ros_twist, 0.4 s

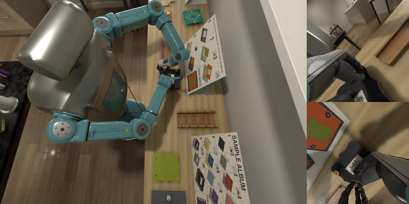R 399 239 881, -5 92 -40, 2 -40 -92, 5, tips 15 37 125, 21 57 125, 4 57 126. L 352 289 864, 0 -1 -100, 100 2 0, 11, tips 17 -33 125, 24 -59 125, 7 -60 126. Base. Camera 439 -230 1718, -12 30 -95, 98 20 -6

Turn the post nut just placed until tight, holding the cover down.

right_twist: {linear: {x: 0.000, y: 0.000, z: 0.000}, angular: {x: 0.00, y: 0.00, z: 0.00}}
right_gripper: {position: 0.012}
right_thumb: {thumb_x: 0.000, thumb_y: 0.000, thumb_z: 0.000}
right_index: {index_x: 0.000, index_y: 0.000, index_z: 0.000}
right_middle: {middle_x: 0.000, middle_y: 0.000, middle_z: 0.000}
left_twist: {linear: {x: 0.002, y: 0.000, z: 0.001}, angular: {x: 0.01, y: 0.01, z: -1.33}}
left_gripper: {position: 0.011}
left_thumb: {thumb_x: 0.003, thumb_y: 0.050, thumb_z: 0.017}
left_index: {index_x: 0.005, index_y: -0.025, index_z: 0.008}
left_middle: {middle_x: 0.000, middle_y: -0.025, middle_z: 0.010}
cmd_vel: {linear: {x: 0.000, y: 0.000}, angular: {z: 0.000}}
